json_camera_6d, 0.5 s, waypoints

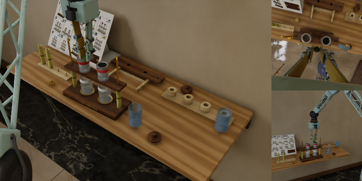R -205 -151 1262, 1 79 61, 82 34 -45, 27. Base. Camera 957, 0 -78 -63
{"arm": {"position": [-0.205, -0.151, 1.262], "rotation": [0.569, -0.509, 0.646, 0.822, 0.344, -0.454], "gripper": 0.027}, "base": [0.000, 0.000, 0.000]}

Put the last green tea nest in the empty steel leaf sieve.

{"arm": {"position": [-0.232, -0.185, 1.326], "rotation": [0.569, -0.517, 0.639, 0.822, 0.356, -0.444], "gripper": 0.022}, "base": [0.000, 0.000, 0.000]}
